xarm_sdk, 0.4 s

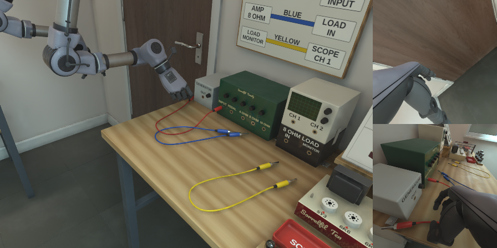R 321 -350 48, 43 10 -90, -6 -99 -14, 13, tips 15 27 109, 23 66 109, 5 44 74, -11 40 66, -27 38 59. L 194 245 -25, -12 32 -94, -99 -11 9, 96, tips 15 12 123, 26 -105 124, 5 -106 125, -16 -106 122, -40 -102 103. Base. Camera -325 -1095 542, 56 63 -54, 76 -65 3
right.set_servo_cartesian([321.2, -350.5, 47.6, -171.0, -24.6, -7.3])
right.set_gripper_position(119)
right.move_thumb(15.1, 26.5, 108.5)
right.move_index(22.6, 66.2, 109.5)
right.move_middle(5.0, 43.7, 74.0)
right.move_ring(-11.3, 39.7, 66.2)
right.move_little(-27.1, 37.7, 59.4)
left.set_servo_cartesian([194.1, 244.7, -25.2, 174.6, 19.2, -85.6])
left.set_gripper_position(850)
left.move_thumb(15.0, 12.0, 123.1)
left.move_index(25.9, -105.4, 124.4)
left.move_middle(5.0, -106.2, 125.3)
left.move_ring(-16.1, -106.3, 121.7)
left.move_little(-39.7, -102.0, 103.2)
base.move(0.0, 0.0, 0.0)

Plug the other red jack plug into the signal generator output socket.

right.set_servo_cartesian([370.4, -333.1, 13.2, -171.1, -24.6, -8.5])
right.set_gripper_position(112)
right.move_thumb(15.5, 27.6, 108.5)
right.move_index(22.9, 65.2, 109.5)
right.move_middle(5.0, 43.4, 73.9)
right.move_ring(-11.6, 39.6, 66.3)
right.move_little(-27.4, 37.6, 59.5)
left.set_servo_cartesian([194.5, 244.7, -25.1, 174.6, 19.1, -85.6])
base.move(0.1, 0.0, 0.0)
